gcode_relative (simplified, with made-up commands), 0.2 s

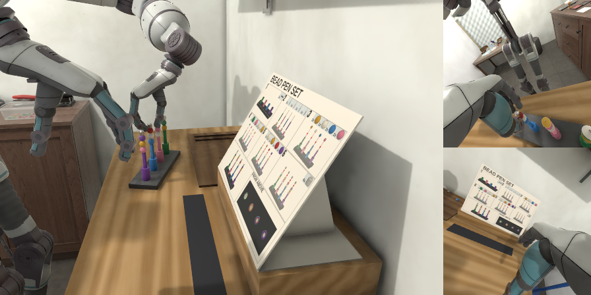R 489 -349 288, 0 0 -100, 100 0 0, 119, tips 21 -14 152, 30 130 154, 6 130 155. L 486 140 175, 0 2 -100, 86 51 1, 22, tips 21 -37 153, 34 -79 154, 9 -80 154. Base. Camera 720 -845 482, -1 93 -37, 100 1 -1

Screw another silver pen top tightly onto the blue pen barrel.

T2 G91 G1 X-1.4 Y1.2 Z-0.1 A-0.1 B0.0 C22.1 S21.4
